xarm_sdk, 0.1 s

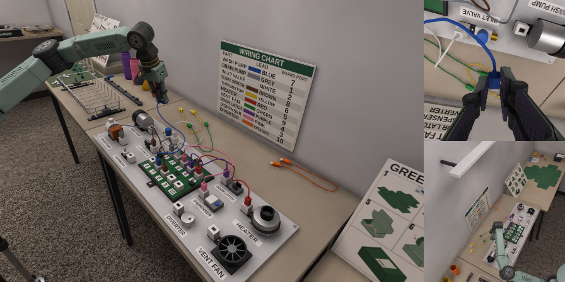R 822 -175 1042, 28 6 -96, -24 97 -1, 15. Base. Camera 360 -953 1450, 56 60 -57, 74 -67 3
arm.set_servo_cartesian([821.8, -174.8, 1041.5, -179.6, 16.7, -166.2])
arm.set_gripper_position(106)
base.move(0.0, 0.0, 0.0)

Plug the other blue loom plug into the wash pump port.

arm.set_servo_cartesian([822.8, -163.9, 1032.2, -180.0, 11.7, -152.7])
arm.set_gripper_position(3)
base.move(0.1, -0.1, 0.0)
